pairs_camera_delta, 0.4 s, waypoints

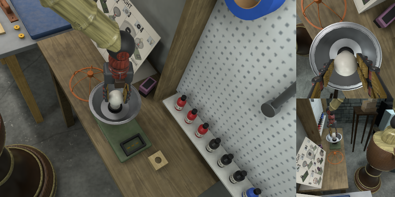R -119 -7 943, -16 51 84, 97 -8 22, 55. Base. Camera 1896, 15 -51 -85

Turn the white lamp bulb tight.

position x=+0 y=-1 z=+0 rotation rx=-5.1 ry=+16.7 rz=+27.6 grip=-8 | base forward=+0 left=+0 turn_left=+0.0
